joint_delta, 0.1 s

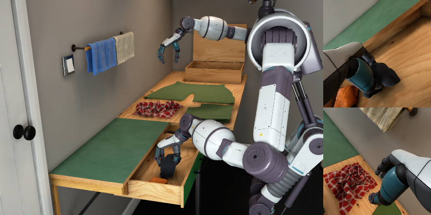R joints 65 76 -33 106 84 -66 -2, 675 -466 1090, -1 0 -100, 91 42 -1, 60, tips 21 17 153, 30 98 154, 6 98 154. L joints 21 46 -34 126 8 -68 49, 507 205 721, 0 1 -100, -100 5 0, 17, tips 21 -36 153, 30 -74 155, 5 -74 155. Torso joints 487. Base. Camera 105 1658 1491, 27 -91 -31, -96 -28 -2

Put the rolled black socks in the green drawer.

R500500500500500500500499t500500500i500500500m500500500 L489512507491504522501499t500499500i500500500m500500500 B500500500
